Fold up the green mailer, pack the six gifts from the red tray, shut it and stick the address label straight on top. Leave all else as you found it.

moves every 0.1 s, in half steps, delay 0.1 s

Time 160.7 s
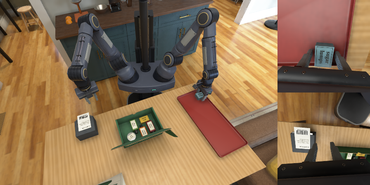C552 R421677376500600502587499549035e426598450 L599725409500600500472500596054e588601452

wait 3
L501498502500500500493
hold
hold
L498498501500500500504
L498486501
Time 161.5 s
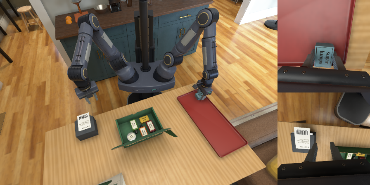C552 R421677376500600502587499549035e426598450 L599725409500600500472500596044e588601452

L498464501
L494442499
L486424496
L459430484
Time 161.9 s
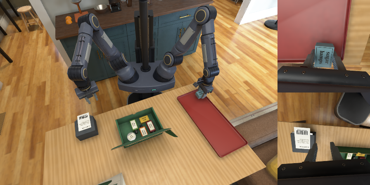C552 R421677376500600502587499549035e426598450 L598718409500600500472500596044e584599457

L423452467500498500500
L395474456
L384482451
L378482449
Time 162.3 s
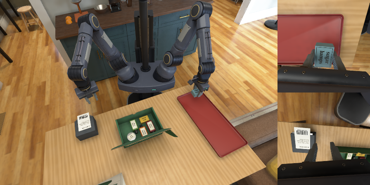C552 R421677376500600502587499549035e426598450 L584707403500600500471500596044e581598462

L378480449498498501500
L376480448e508512427
L376482448
L379482448
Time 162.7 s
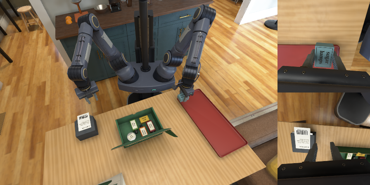C552 R421677376500600502587499549035e426598450 L558703391501600500470500595044e583599450

L376482448500498500500
L376482448
L376486448
L378488449498498501500
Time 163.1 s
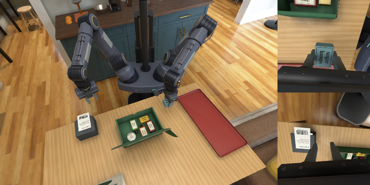C552 R421677376500600502587499549035e426598450 L532699380501600500469500595044e578603430

L380494450e434534417
L379496448
L379498448
L379498448498498501500
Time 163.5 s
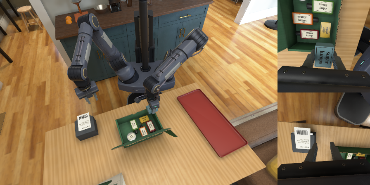C552 R421677376500600502587499549035e426598450 L508698370501600500468500595044e563610412

L379500448
L379502448e396562453
L383504450e394570460
L408512461
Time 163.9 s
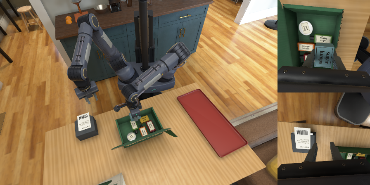C552 R421677376500600502587499549035e426598450 L479698357501600500467500594044e541621401

L454524481498498501500
L488524492
L500512497
hold
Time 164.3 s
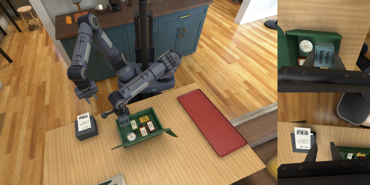C552 R421677376500600502587499549035e426597450 L466702351500600500466500594044e528630397

hold
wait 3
L504498502
hold
L504498502
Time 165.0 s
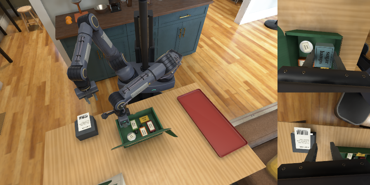C552 R421677376500600502587499549035e426597450 L466703351500600500466500594044e528630397

hold
hold
L501516502
L501538502
L502558503
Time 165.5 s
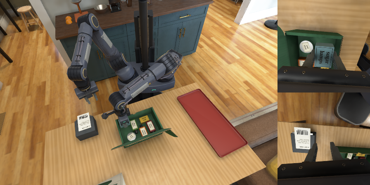C552 R421677376500600502587499549035e426597450 L466704351500600500466500594044e528631396

L502568503
L503566500
L503556500e499528486
L501538502e501522489
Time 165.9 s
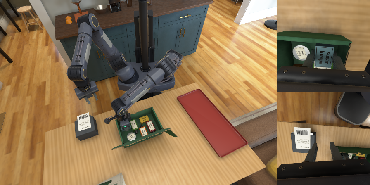C552 R421677376500600502587499549035e426597450 L466718351500600500466500594044e527635394

L502526503498500501510
L501514502498500501509
hold
hold
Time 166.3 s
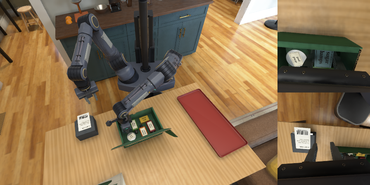C552 R421677376500600502587499549035e426598450 L466725351500600500466500594044e527638392

hold
hold
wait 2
L501476502
L501452502
